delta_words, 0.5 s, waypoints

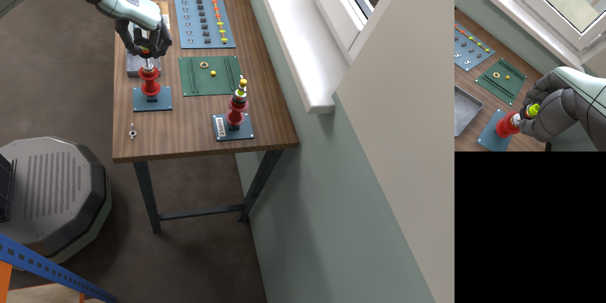R -139 502 587, 0 100 0, 98 0 18, 26, tips 20 35 148, 32 80 150, 8 81 150, -13 50 69. Base. Camera 1467, 11 85 52, 99 -13 0

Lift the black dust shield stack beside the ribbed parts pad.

R left 1 up 24 near 1 tipaway 0 close 15t501515496i498490497m500490497r499502497 B500500500
